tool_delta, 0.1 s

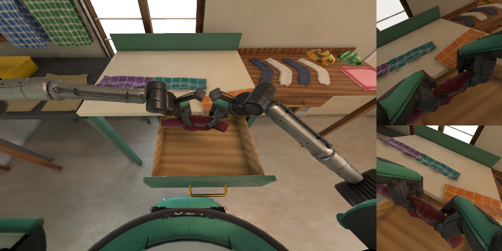R 89 403 298, -30 94 -16, -9 14 99, 0, tips 16 38 123, 17 57 125, 6 45 63, -10 43 56, -22 42 51. L 5 405 302, 29 94 -17, -11 -14 -98, 0, tips 16 -41 123, 17 -56 124, 7 -45 62, -10 -43 56, -22 -42 51. Base. Head 0 48. Camera 1294, 0 82 58, 100 0 0

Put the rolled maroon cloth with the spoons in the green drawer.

R483484519504499500500t500514495i502484494m500500500r500500500l501499500 L507514526495501499500t501487495i501512496m500500500r500500500l501501500 B500500500
